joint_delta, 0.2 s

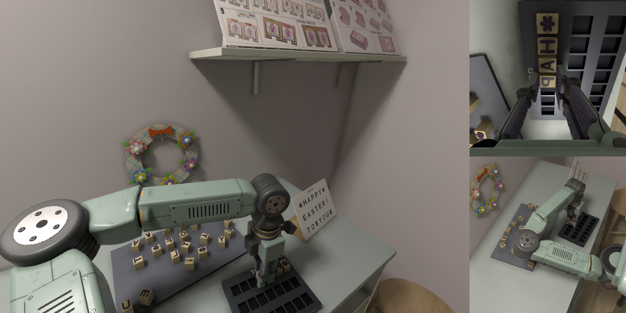R joints -17 106 82 123 72 88 -10, 491 -288 42, 0 0 -100, -99 13 0, 24. Torso joints 617. Base. Camera 235 -48 531, 78 -48 -41, -52 -85 0

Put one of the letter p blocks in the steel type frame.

R500500501501501499500514 B500500500
